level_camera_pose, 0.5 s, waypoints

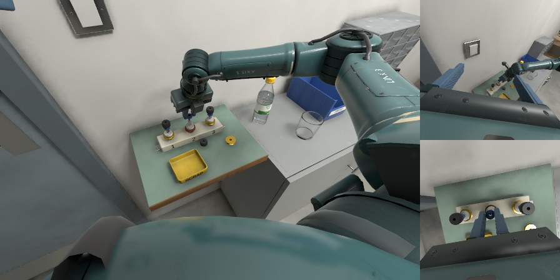R -69 397 462, -18 93 32, 87 0 49, 20. L -266 35 242, 29 33 90, 94 10 -34, 110. Base. Head -27 49. Camera 511, 0 75 66, 100 0 0
R483599366482593532587500549020 L434509310529533590594510466110 B500500500 E500500

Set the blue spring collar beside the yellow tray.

R492605356482593531587501549013
